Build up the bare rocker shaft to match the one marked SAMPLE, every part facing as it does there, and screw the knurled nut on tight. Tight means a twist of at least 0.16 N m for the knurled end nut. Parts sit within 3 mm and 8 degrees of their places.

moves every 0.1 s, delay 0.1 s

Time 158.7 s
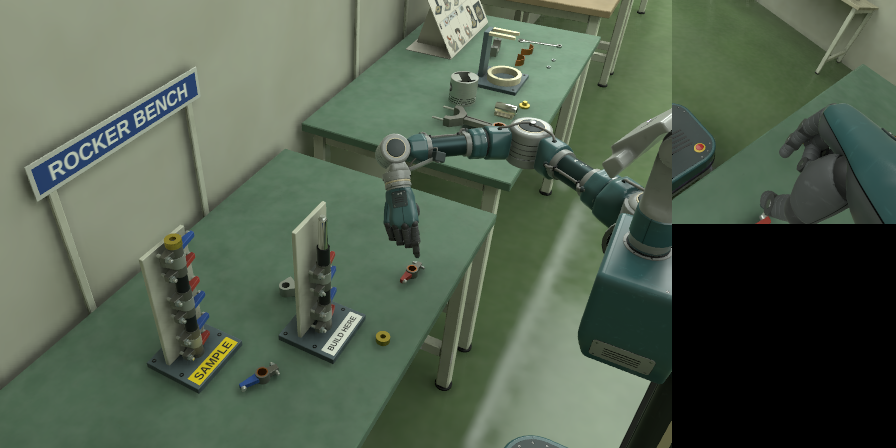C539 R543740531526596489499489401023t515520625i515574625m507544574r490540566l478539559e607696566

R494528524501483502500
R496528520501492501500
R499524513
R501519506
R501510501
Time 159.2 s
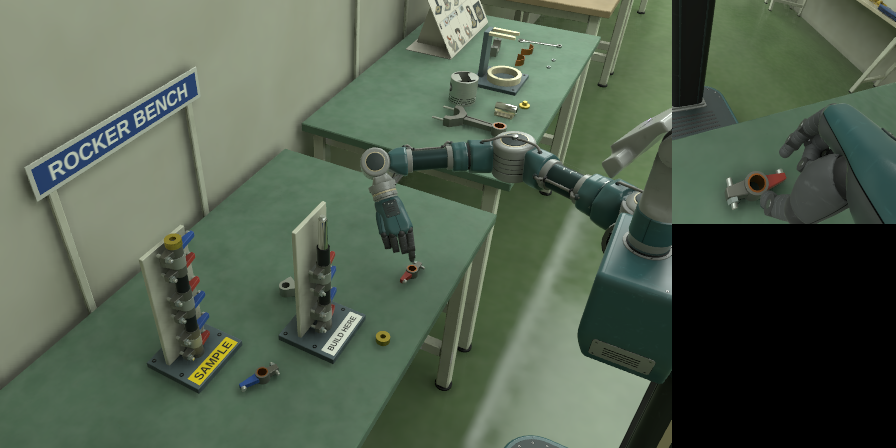C539 R542754540526596493515488402023t515520625i515574625m507544574r490540566l478539559e601702562

hold
hold
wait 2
R503507497
R505516495
R506521495
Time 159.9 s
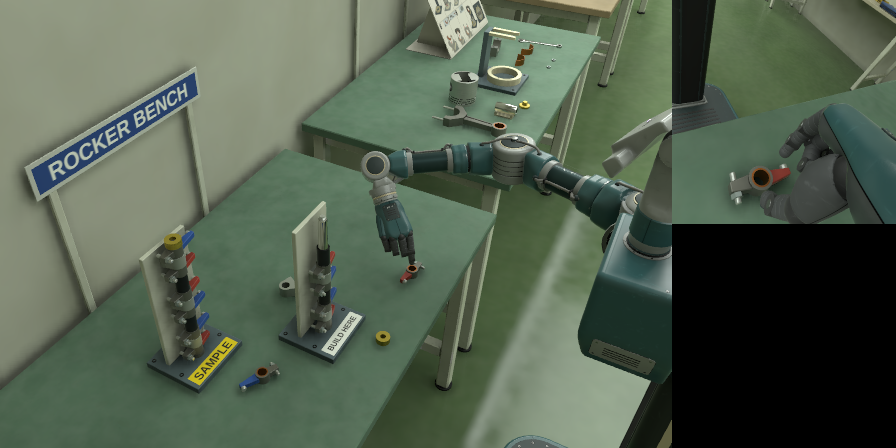C539 R542757540526596493515489402023t515520625i515574625m507544574r490540566l478539559e602704563

R505521496501500501500e503508501
R504518497e500506500
R502513498e500505499
R501507498
R501503499
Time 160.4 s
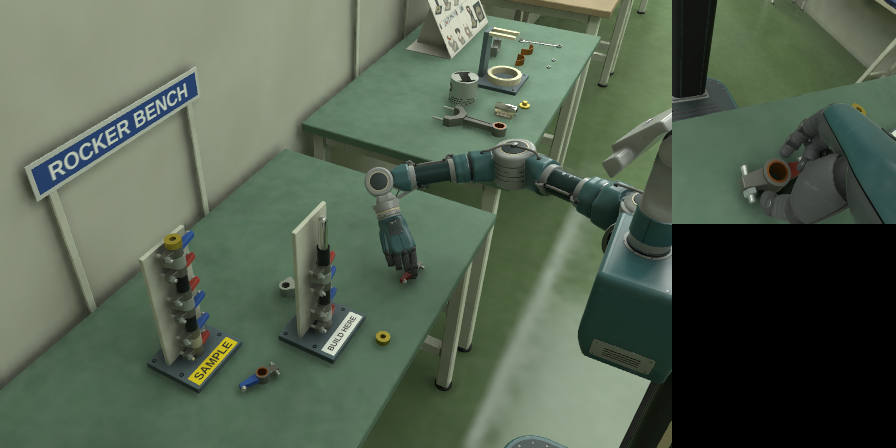C539 R544766539525597494515490402023t515520625i515574625m507544574r490540566l478539559e603707563

hold
Rt500504500i500497500
Rt500510500i500492500
Rt499512500i500488500
Rt500504499i500497499
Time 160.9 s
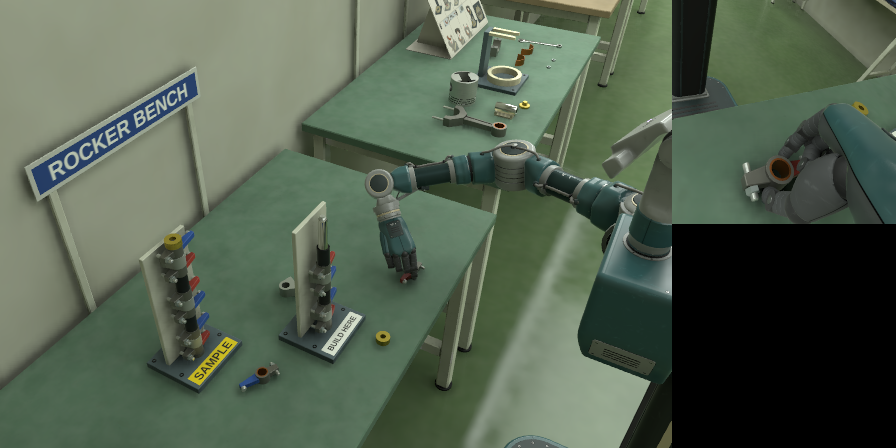C539 R544766539525597494515490402014t515526625i515568626m507544574r490540566l478539559e603707563

Rt500508497i501493498m500500498r500500498l501500499
Rt501514495i502487496m500500497r500500497l501500497
Rt501517495i502484496m500500497
Rt502517495i503483495m500500497r500500497l501500497
Rm500500497r500500497
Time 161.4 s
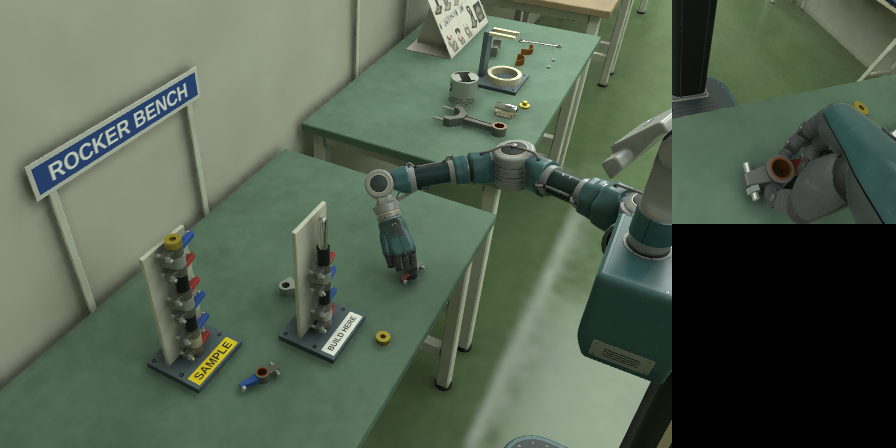C539 R544766539525597494515490402013t515528624i515567625m507544571r490540563l479539556e603707563

Ri502484495m500500497l500500498
Rm500500497r500500497l500500498
hold
Rm500500497r500501497l500501498
R500498498
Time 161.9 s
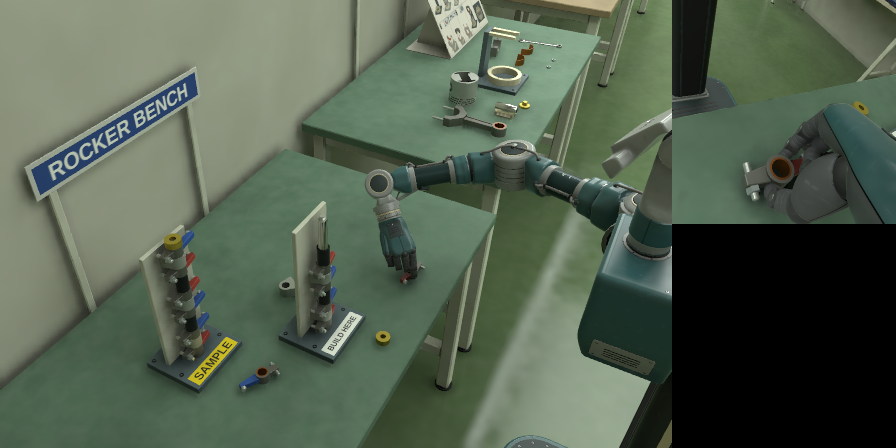C539 R544766539525597494515490402013t515528624i515567625m507544566r490540559l479540553e603707563

Rm500500497l500501498
Rm500501498r499501499
hold
hold
R500490499r500501499l500501499
R500479499
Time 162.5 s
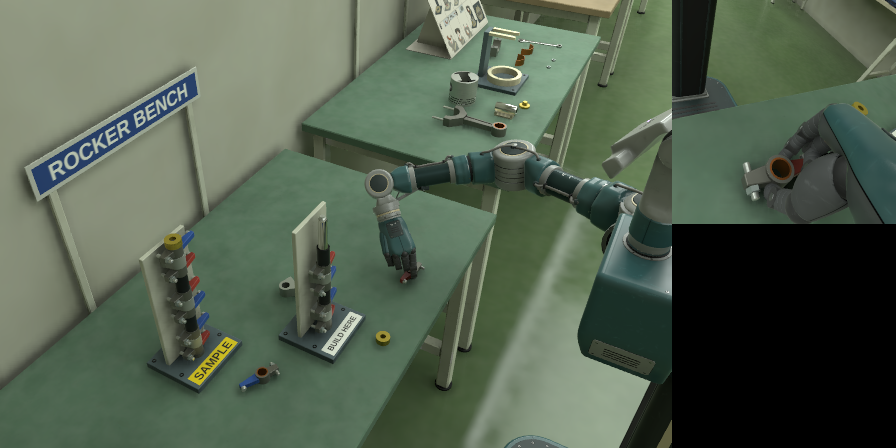C539 R544766539525597494515490402013t515528624i515567625m507545563r490541557l478541552e603706563

R501467498500501500500
R502460498500503499500e505481505
R503453497500510500500
R504450497500518500500
R506454498500524499500
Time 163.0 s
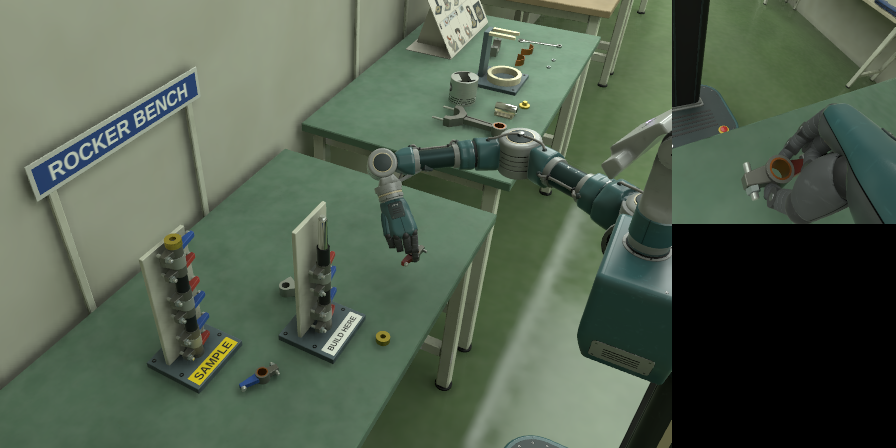C539 R544747538524597491505490401013t515528624i515567625m507545563r490542556l478542551e610697568

R506460498500527499500e533483515
R505465497499528500500e534484514
R505466497499529500500
R505466497500529500500
R503464495500528500500
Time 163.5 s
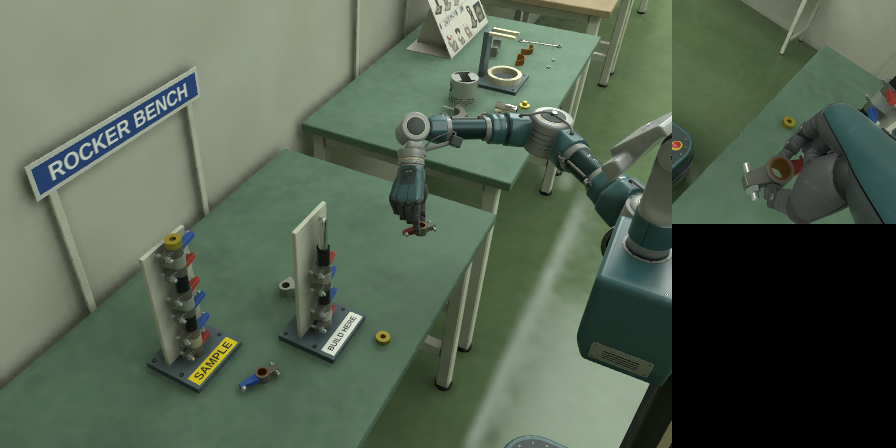C539 R547727537517597480457490410013t515528624i515567625m507545563r490542556l478542551e628689575

R501466493500528500500
R497467492500529500500e525484504
R494468490499529500500e520482502
R492469487499528500500e513479499
R489473486500528499500
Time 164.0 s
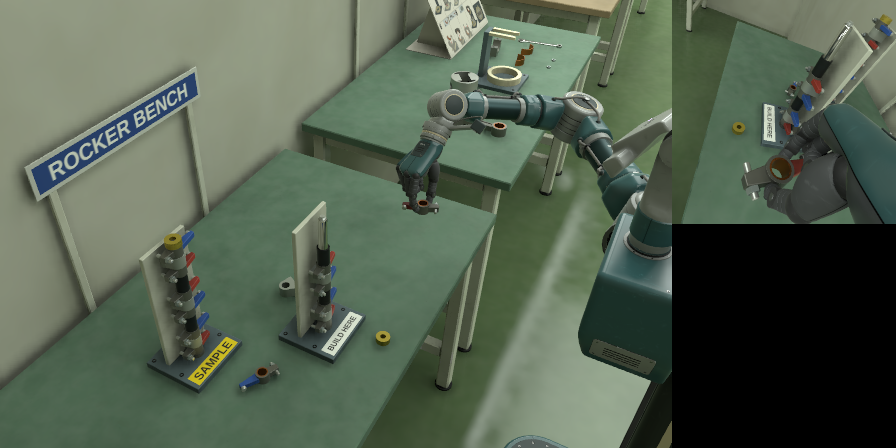C539 R545710533505596474418489444013t515528624i515567625m507545563r490542556l478542551e639680576

R486473485500529500500
R484475483500529500500
R483476482500528500500
R481479481500528500500
R480481481500529500500e484465484
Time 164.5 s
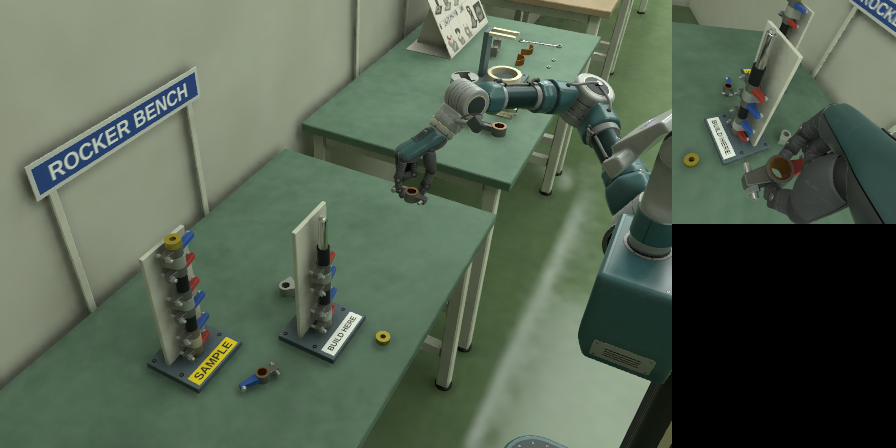C539 R536697526492596475401489491013t515528624i515567625m507545563r490542556l478542551e637666572

R479482481500529499500e479462480
R478482480500529500500
R477484480500529500500
R476485480500529500500
R476486480500529500500
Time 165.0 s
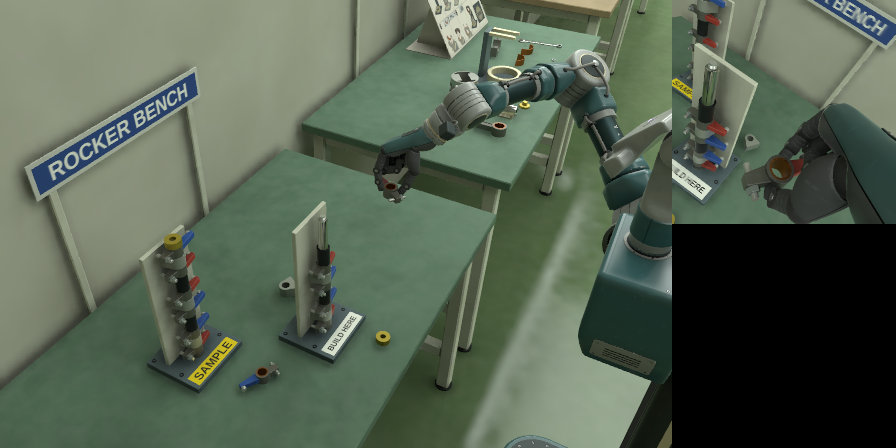C539 R524688516481596482410490542013t515528624i515567625m507545563r490542556l478542551e623648559

R476486480500529500500e465471457
R476486480501529500500e465473452
R475486479501529500500e463479448
R473486478500529500500e460487444
R470486476500527500500e459494441
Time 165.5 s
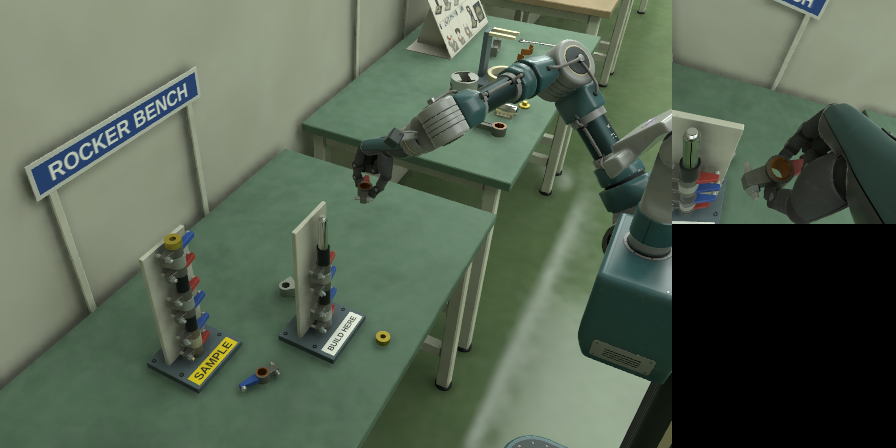C539 R510681507474596494443490581013t515528624i515567625m507545563r490542556l478542551e603636533

R468486474501521500500e459505445
R467489474501514500500e460517455
R472498479e466523470
R480506485500502501500e475522483
R490511492e484519496
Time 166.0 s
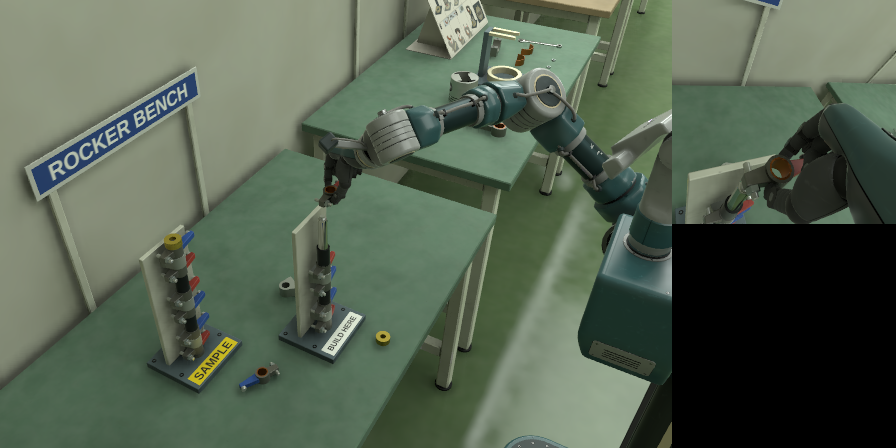C539 R494677496474597502467490594013t515528624i515567625m507545563r490542556l478542551e585643513

R497513496e489516504
R500509499e494511506
Re497505503
hold
hold
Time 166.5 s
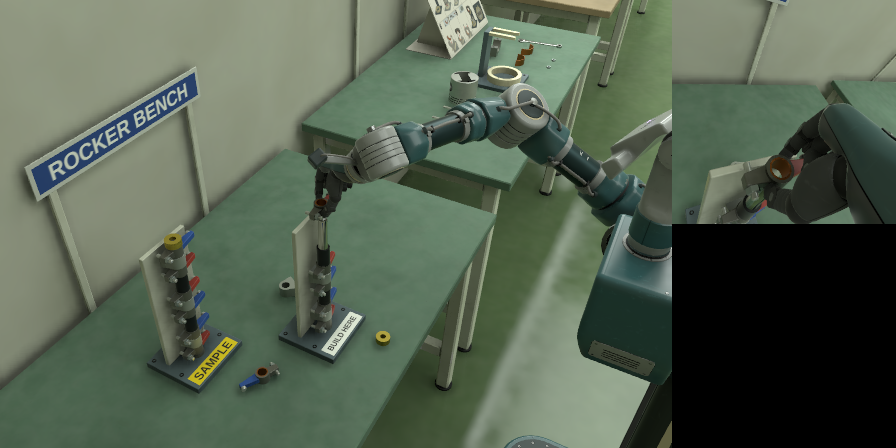C539 R492681494473596502468489594013t515528624i515567625m507545563r490542556l478542551e583647515

R501499499
hold
hold
R501500499
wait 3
R502501500500501500500
R503503499499502500500e496506503
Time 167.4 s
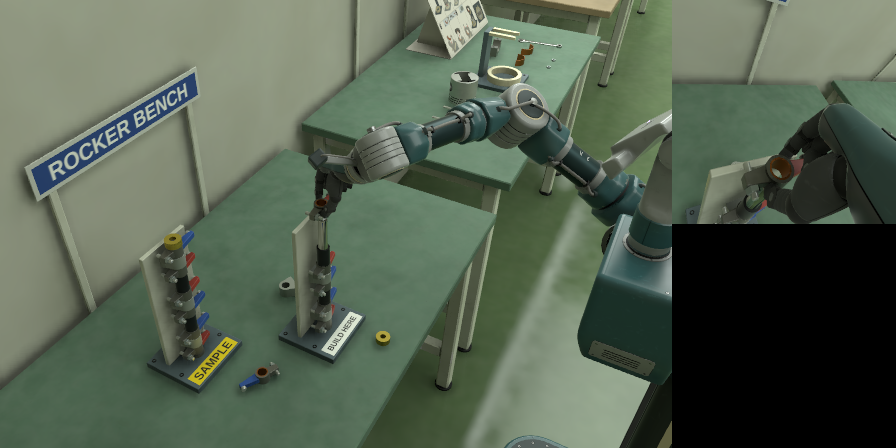C539 R492682494473596502468489594013t515528624i515567625m507545563r490542556l478542551e582647515

R502507499e495510505
R501510499e495511506
R501510500e495511505
R501510499e495511505
R501511499e495511505
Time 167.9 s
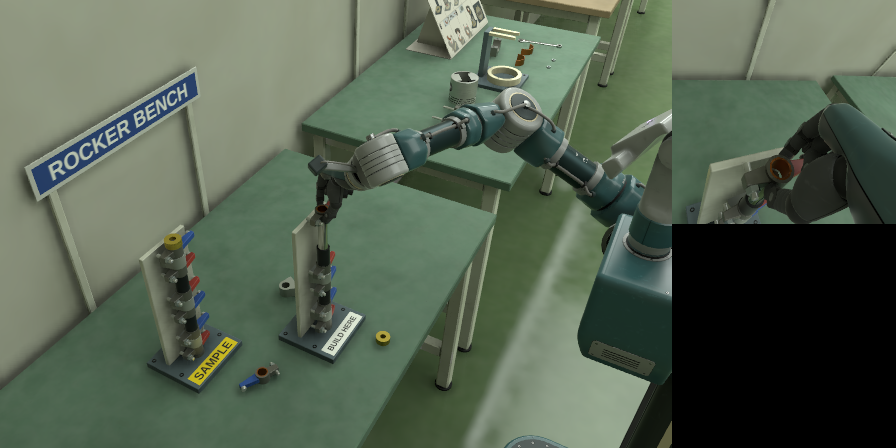C539 R492686494473596501469490595013t515528624i515567625m507545563r490542556l478542551e580652517

R500511499500500502500e495511506
R501510500498500507500
R503510500496499512500
R504510501495499515500
R504511501494499516500
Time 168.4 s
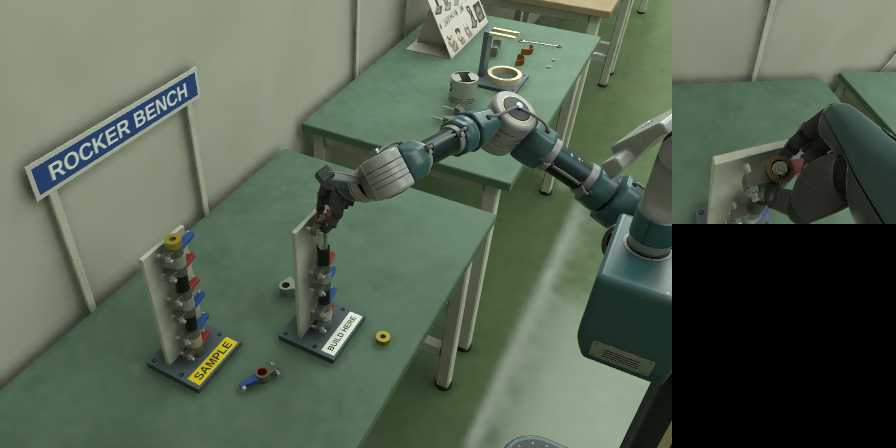C539 R492692494462592498470490595013t515527624i515567625m507545563r490542556l478542551e581656526

R504511501494499516500
R503511500495498514500
R502512500498498507500
R501512500500497501500
R501514499501496498500
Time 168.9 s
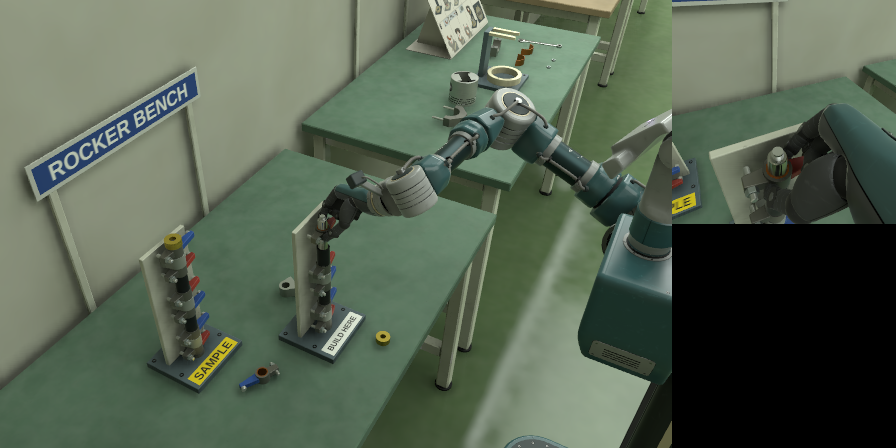C539 R492698494444582490469490595013t515527624i515567625m507545563r490542556l478542551e584661535

R501514500500495499500e501505506
R501511500500496500500
R501506500500497500500
R501504499
hold
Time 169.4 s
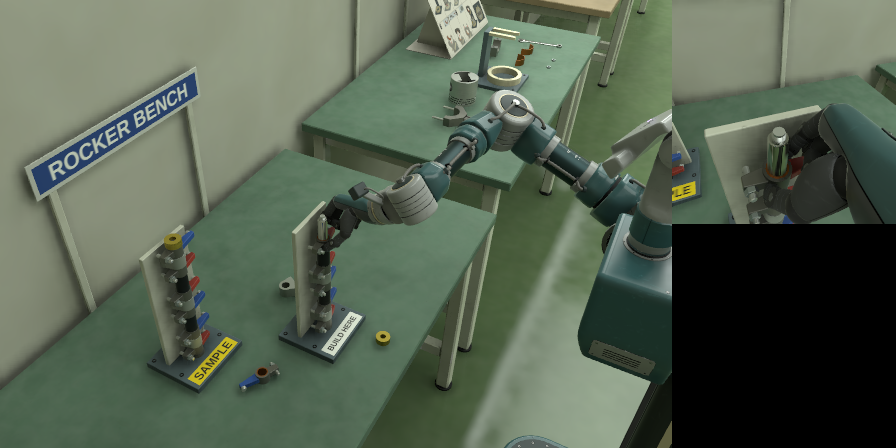C539 R492704494446583487462490592013t516527624i515566625m507545563r490542556l478542551e584663538

hold
Rt500517496m500500499r500501499
Rt500513497i502488497r500501500
Rt500504499i501496499m499500500
Rt500499500i500501500m500500501r500499500
Rt500499500i500501500
Rt500498500i500501500
R500500499t500498500i500502500
hold
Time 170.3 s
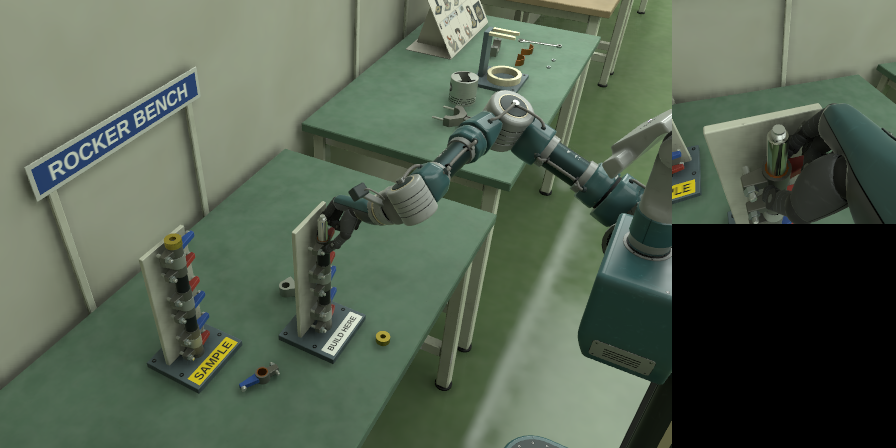C539 R492704494446583487462490592018t515524624i515569625m507545563r490542556l478542551e584663538

hold
R501499499
R502491499
R505483500i499502500
R514478503
R523478506t500497500i500503500m500499503r500499502l500499502
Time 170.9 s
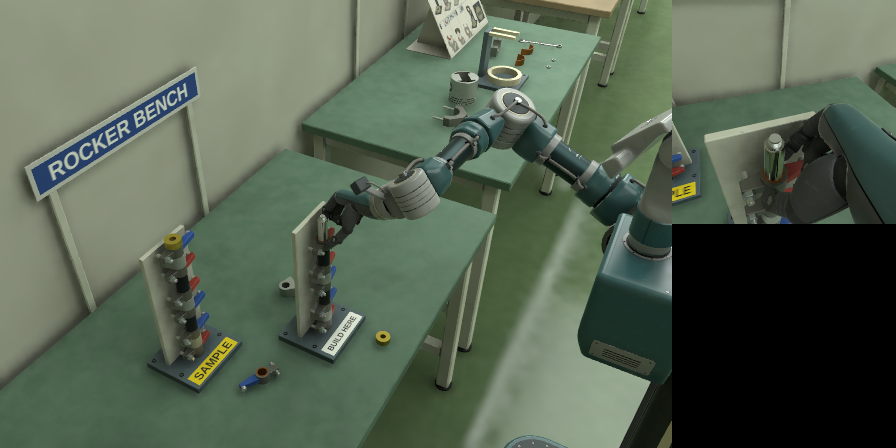C539 R495699495446583487462490592019t515524624i514571625m507545563r490542556l478542551e587661539

R528481502t500493500i501506500m500499506r500499506l501498505e516487511
R528484496m500500506r500499505l500499504e513487506
R522482491m499500506l500499502e510487501
R515476491m499500505r500500502l501498503
R510466493r500500502
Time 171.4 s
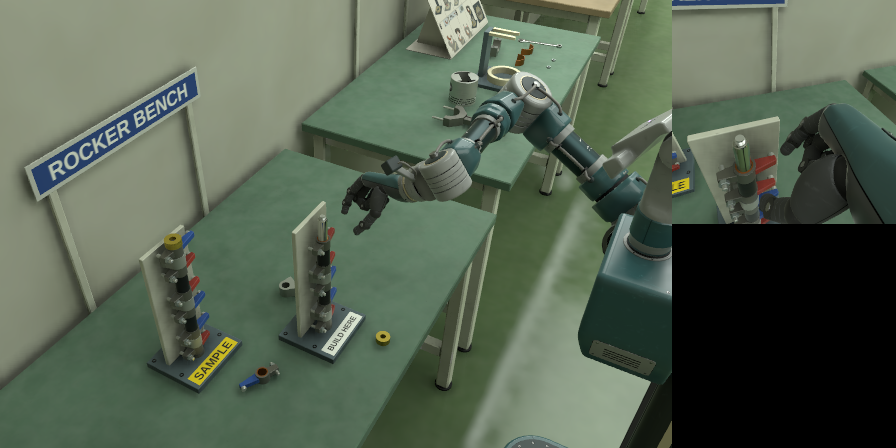C539 R507688494445583486462490592028t515517624i515577625m506544572r490540562l478539556e593653542

R506459495m500500502r500500502
R503459497r500500502l500500501
R501465497r500500502l500500501e505485492
R500473498r500500502
R500480498r500500502l500501501
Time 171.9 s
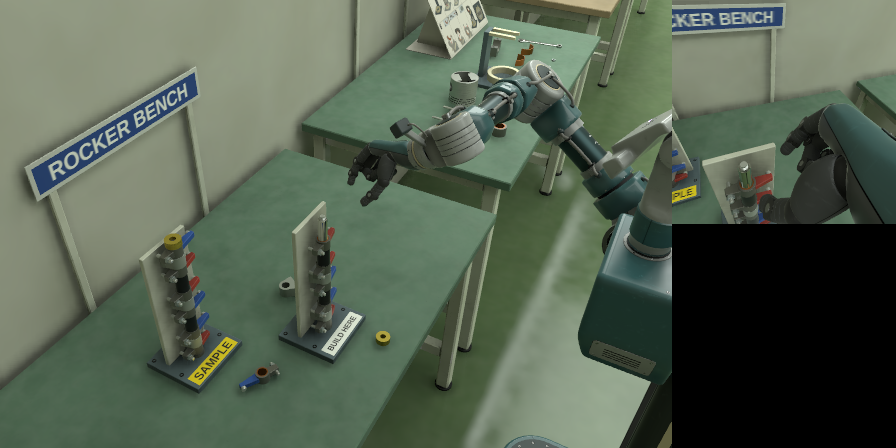C539 R508669493446583486462491592028t515517624i515577625m506544574r490540565l479538558e596646538

R500490499
R500496499l500501501
hold
hold
B502500501
B507500505
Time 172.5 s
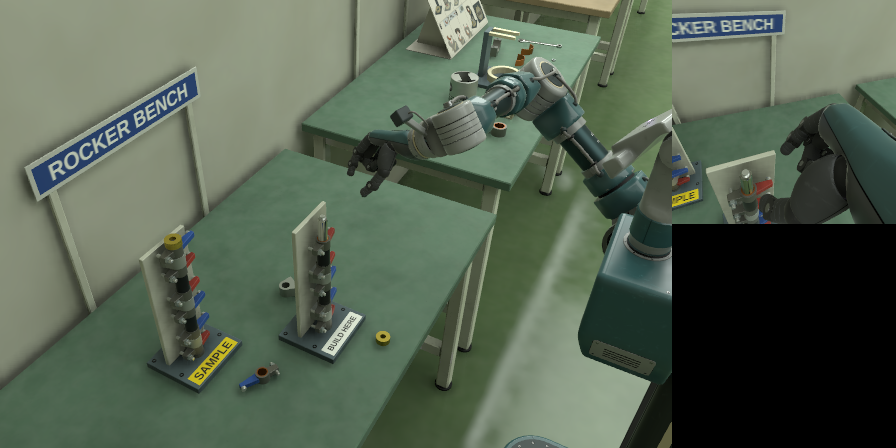C539 R508666493446583486462491592028t515517624i515577625m506544574r490540566l479539559e596645538

B515500511
B523500517
B530501522
B536501527
B542502532
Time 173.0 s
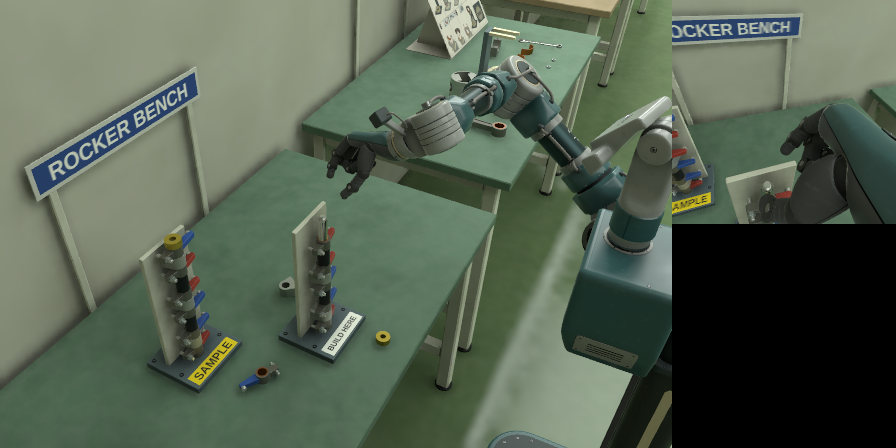C539 R495667490447583483457491590028t515517624i515577625m506544574r490540566l479539559e580645540

B546502536
B550502538
B553502540
B555503541
B555503542
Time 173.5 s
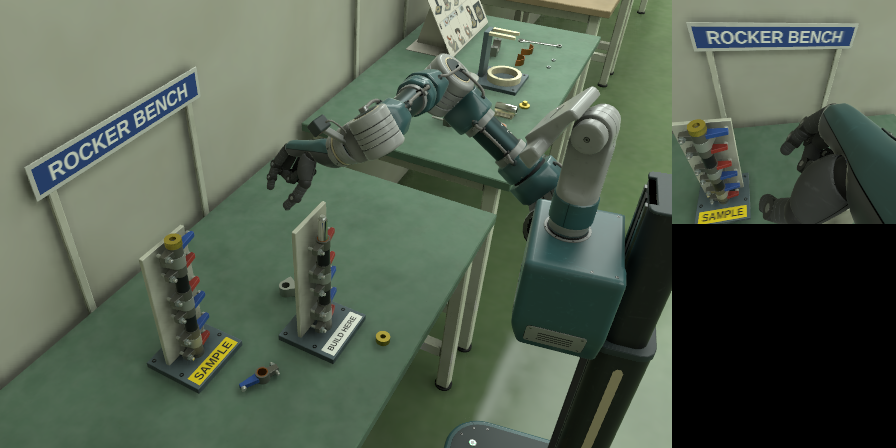C539 R466667481450583475444491583028t515517624i515577625m506544574r490540566l479539559e544645542

B554503542
R502499498 B553503541
B551503539
B547502536
B542501532
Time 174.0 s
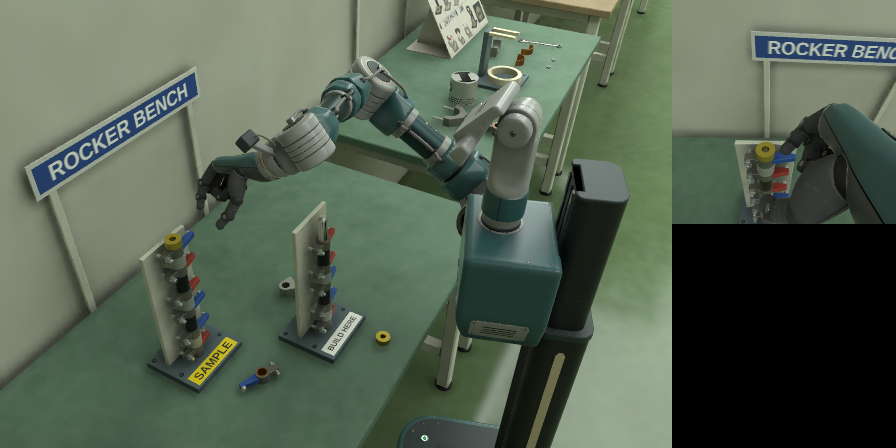C539 R439667466454583468433491574028t515517624i515577625m506544574r490540566l479539559e507645538

B536501527
B530501523
B523501518
B516500512
B508500506
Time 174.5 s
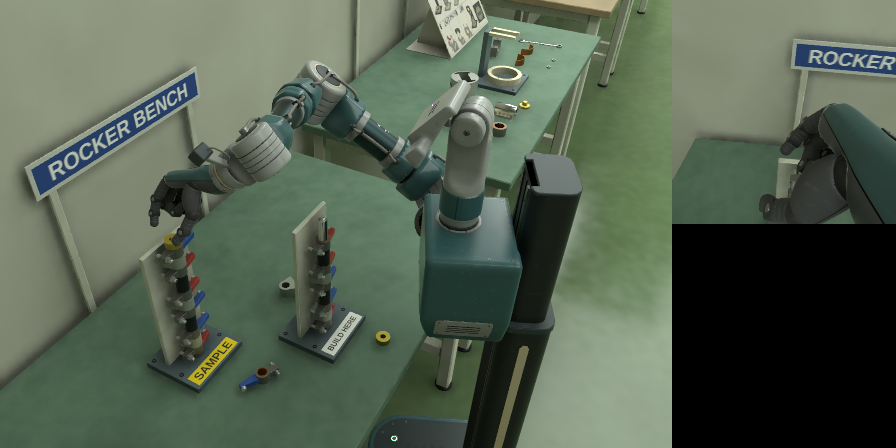C539 R425667457456583465427491568028t515517624i515577625m506544574r490540566l479539559e487645534

hold
hold
hold
hold
hold
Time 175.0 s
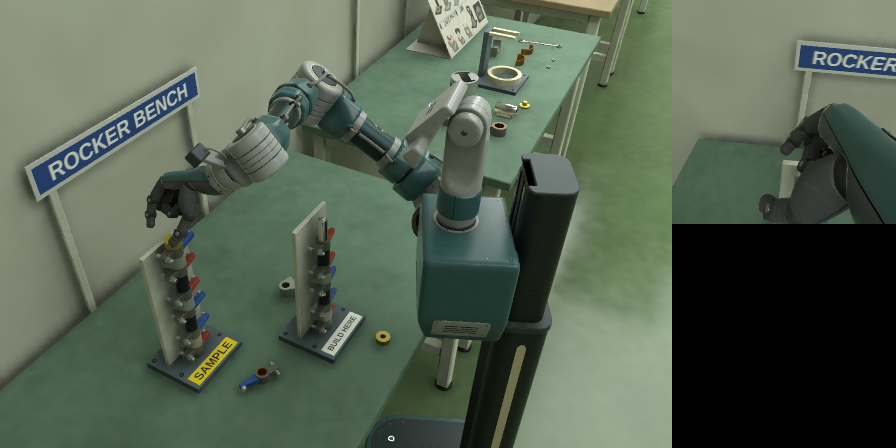C539 R425666456456583465427491568028t515517624i515577625m506544574r490540566l479539559e486645534

hold
hold
R507503506500498500500
R514506514500496500500
R519510525500490500500
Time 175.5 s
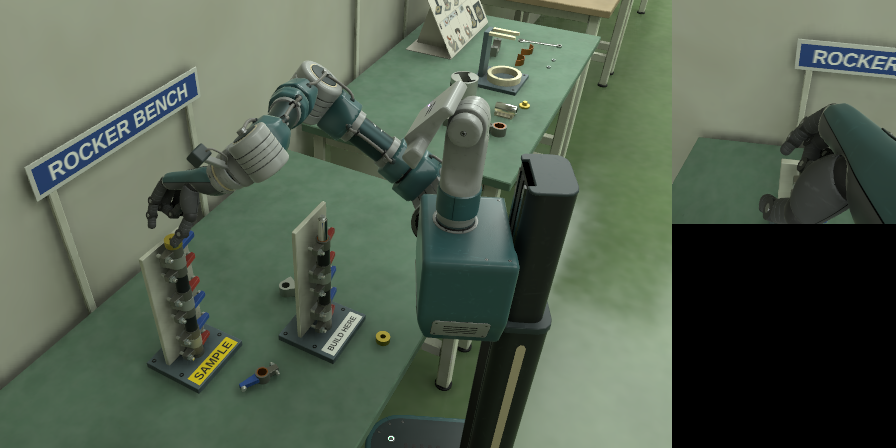C539 R427668459457583464425491566028t515517624i515577625m506544574r490540566l479539559e487646539

R521513530500484499500
R520515533500477498500e515527561
R519514531500473497500e519532561
R519514529500471497500e522535556
R518514527500470497500
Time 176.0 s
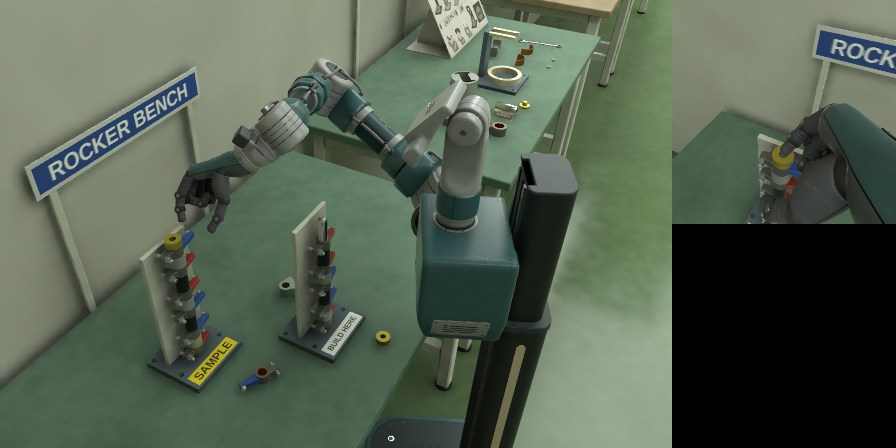C539 R438675475478584450405493531028t515517624i515577625m506544574r490540566l479539559e495660568

R518515527500470497500
R517515527501470497500
R516515527501470498500
R516515526501471498500
R516517526501471498500
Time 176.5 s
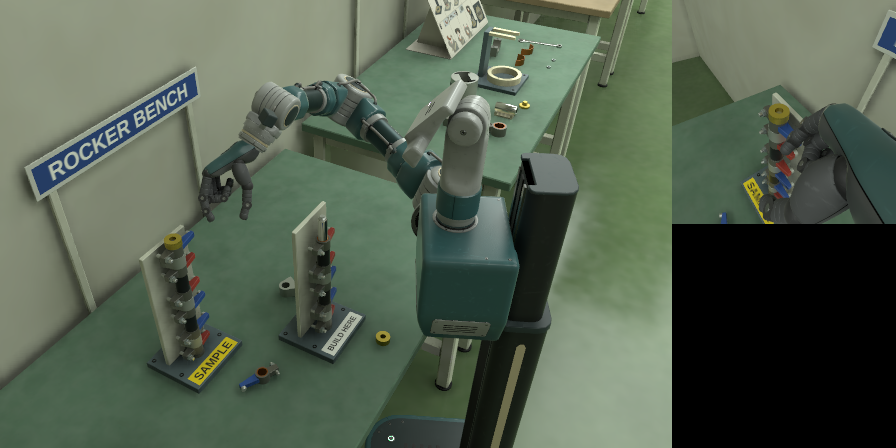C539 R448684490510585448403498478028t515517624i515577625m506544574r490540566l479539559e506678585

R516518525502470498500e513522513
R515519524502470499500
R515519523502470499500
R515521523503470499500
R514522523503470499500
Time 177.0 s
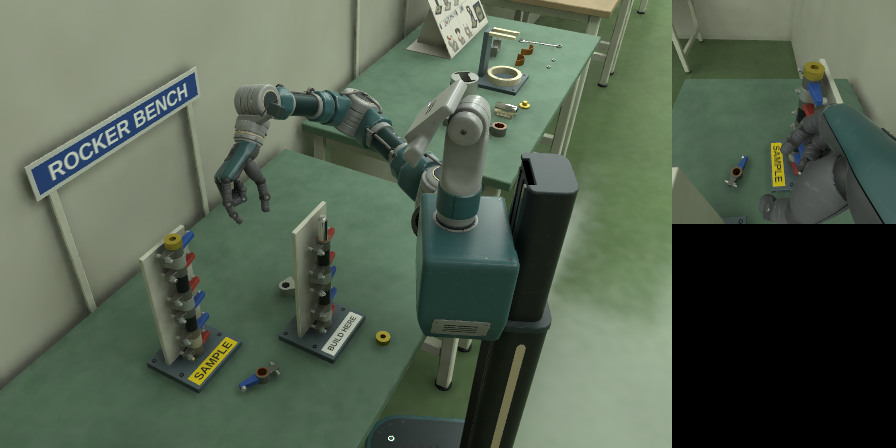C539 R457694504537586464428502431028t515517624i515577625m506544574r490540566l479539559e510688589

R514523521503470500500
R513525520503470500500e493510496
R512527518503471500500e492509495
R511529516503471500500e490510493
R509531514503470501500e487512491
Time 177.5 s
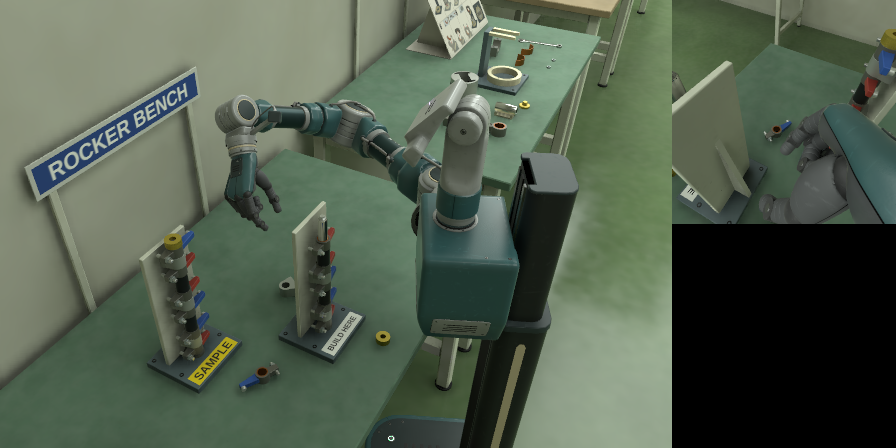C539 R464708515549586492473506404028t515517624i515577625m506544574r490540566l479539559e506694587

R506533511503470501500e485513489
R503534507503471502500e482513486
R500536504503471502500e482512485
R499537501503471502500e481512483
R497539499503471502500e481502483
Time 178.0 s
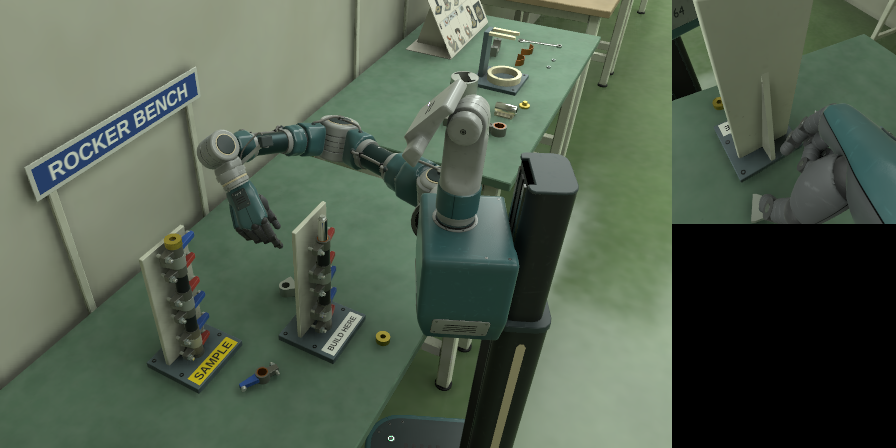C539 R465727521544587521525511404028t515517624i515577625m506544574r490540566l479539559e497701580

R497544500502475502500e487497488
R497546502501481502500e491502491
R499543503501489501500e495510494
R500537502
R502528502500499501500
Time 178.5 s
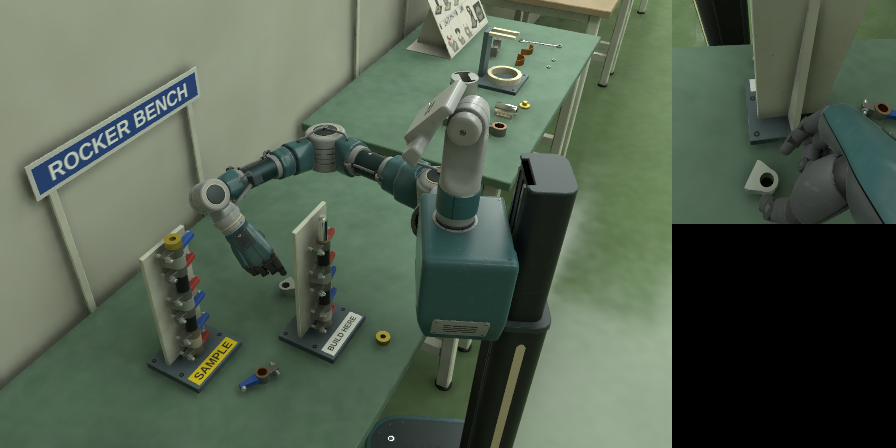C539 R463749522535587535552514416028t515517624i515577625m506544574r490540566l479539559e493703575

R503520502
R503510501
hold
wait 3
R501499498
hold
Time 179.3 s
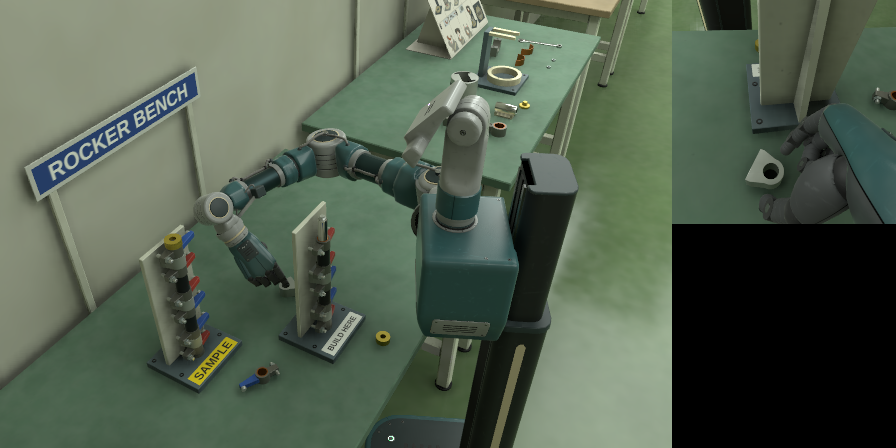C539 R464755523534587535552514416028t515517624i515577625m506544574r490540566l479539559e494706576

hold
hold
R505507498
R508515498
R509520498
R507520499
